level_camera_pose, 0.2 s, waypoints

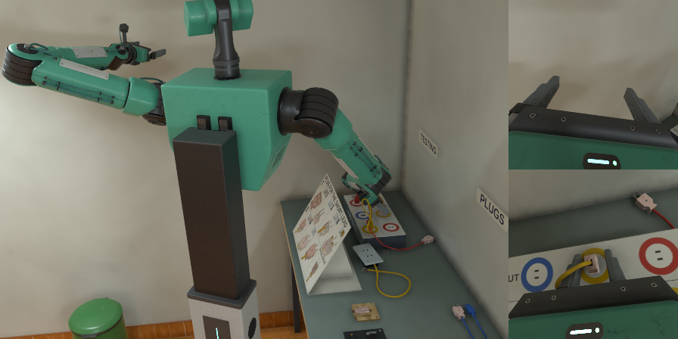R 465 1082 1857, 65 76 3, 5 0 -100, 38. L -423 370 1945, 41 7 91, 88 22 -41, 110. Base. Camera 1165, -3 42 91, 100 7 0
R616771714565576503505500400038 L394592736541507591588522459110 B500500500

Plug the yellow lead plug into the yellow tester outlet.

R616770715565576504505500400038 L394593736541507591588522459110
